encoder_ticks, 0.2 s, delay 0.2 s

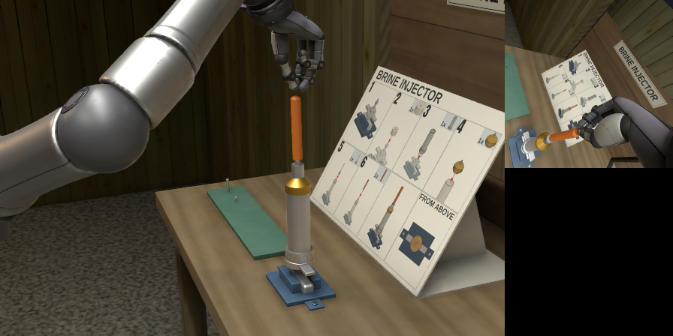R joints 156 68 58 93 -78 -84 18, 472 -313 325, 1 0 -100, 100 7 1, 0, tips 13 36 103, 20 45 105, 5 45 105, -8 34 54. Torso joints 688. Base. Camera -136 -1048 541, 55 77 -34, 80 -59 -4
3821,2823,2707,3104,1161,1097,2252,0,13,36,103,20,45,105,5,45,105,-8,34,54,688,0,0,2048

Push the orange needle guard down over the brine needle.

3823,2841,2702,3125,1151,1101,2257,2,13,32,104,20,47,105,5,46,106,-8,34,55,688,0,0,2048
